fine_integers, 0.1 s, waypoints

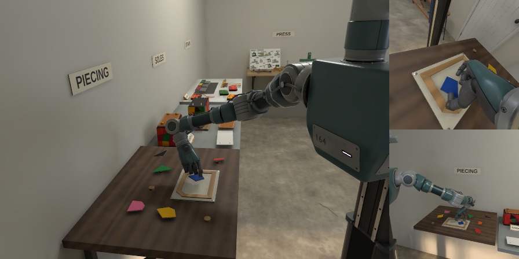R 270 -539 848, -18 -1 -98, -12 99 2, 33, tips 15 14 108, 15 80 110, 7 43 74, -10 40 66, -22 39 59. Base. Camera 502 441 1446, -21 -91 -36, -97 24 -4
26962,-53866,84849,1786,-29534,-84,3259,1542,1411,10849,1530,8004,10998,655,4336,7412,-955,3979,6554,-2166,3925,5948,0,0,0

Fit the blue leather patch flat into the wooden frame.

27011,-53672,83249,1743,-29604,394,3257,1535,1391,10853,1526,8018,11001,653,4337,7422,-959,3979,6563,-2153,3926,5956,-2,-7,-1
